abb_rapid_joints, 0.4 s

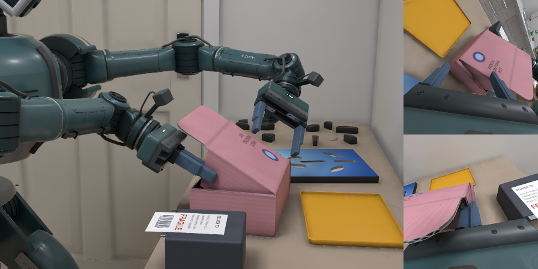R joints 95 37 -101 127 -153 81 93, 514 -91 102, 88 7 -48, 9 -100 2, 2. L joints 96 42 -98 66 -33 68 -34, 583 152 113, 4 -80 -60, -73 -43 53, 92. Torso joints 249. Base. Camera 810 -1018 411, -31 92 -24, 95 32 0
T_ROB_R: MoveAbsJ [95.5,37.5,-100.5,126.8,-152.9,81.2,93.3], vmax, fine, tool0;
T_ROB_R: g_MoveTo 2.3;
T_ROB_L: MoveAbsJ [95.8,41.9,-98.3,66.0,-33.3,67.7,-33.6], vmax, fine, tool0;
T_ROB_L: g_MoveTo 92.4;
Set_torso [249.2];
Set_base [0.0,0.0,0.0];

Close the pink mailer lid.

T_ROB_R: MoveAbsJ [95.5,37.5,-100.5,126.7,-152.7,80.9,93.0], vmax, fine, tool0;
T_ROB_R: g_MoveTo 3.5;
T_ROB_L: MoveAbsJ [88.8,32.8,-91.8,47.1,-24.2,81.3,-44.7], vmax, fine, tool0;
Set_base [0.0,0.1,0.0];
